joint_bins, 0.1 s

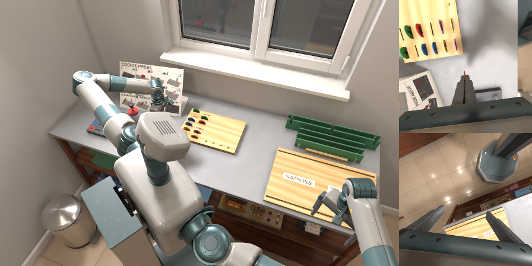R joints 106 71 -92 122 -79 98 -129, 469 -393 333, 0 0 -100, 0 100 0, 128. L joints 60 97 -84 116 -98 67 -38, 359 586 115, 0 0 -100, -86 -51 0, 1. Torso joints 722. Base. Camera -101 -451 1330, 36 53 -77, 80 -60 -4

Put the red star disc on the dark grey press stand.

128 128 128 128 128 128 128 255 127 138 124 128 131 122 118 0 127 128 128 128
